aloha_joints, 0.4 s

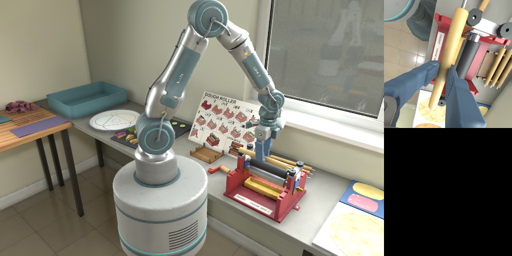R joints 108 21 124 1 35 54, -100 -411 214, 0 0 -100, 31 -95 0, 20. Torso joints 253. Base. Camera -828 380 838, 77 -48 -43, -53 -85 0
[1.880, 0.361, 2.163, 0.009, 0.616, 0.941, 0.22, 0.253, 0.000, 0.000, 0.000]

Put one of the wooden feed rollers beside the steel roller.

[1.889, 0.513, 2.205, 0.004, 0.423, 0.936, 0.12, 0.253, 0.000, 0.000, 0.000]
